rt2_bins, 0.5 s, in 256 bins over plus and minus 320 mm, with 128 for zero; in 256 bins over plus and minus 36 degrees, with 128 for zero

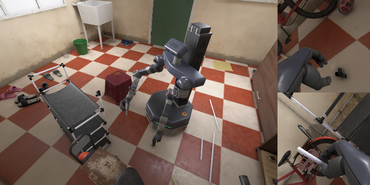R 531 96 469, 3 100 -2, 100 -3 1, 7, tips 15 35 124, 24 57 125, 6 57 125, -11 43 56, -22 42 51. L 298 286 117, -1 0 -100, -74 -67 1, 34, tips 15 -22 124, 24 -71 125, 6 -71 125, -10 -40 66, -22 -39 59. Base. Camera 709 888 1392, -26 -70 -67, -94 34 1

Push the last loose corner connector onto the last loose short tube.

0 128 128 128 128 128 128 255 128 128 128 128 128 128 128 128 128 128 128 128 128 128 128 133 136 128 128 128 128 165 128 128 128 128 128 128 128 128 128 128 128 128 128 128 128 123 120 128
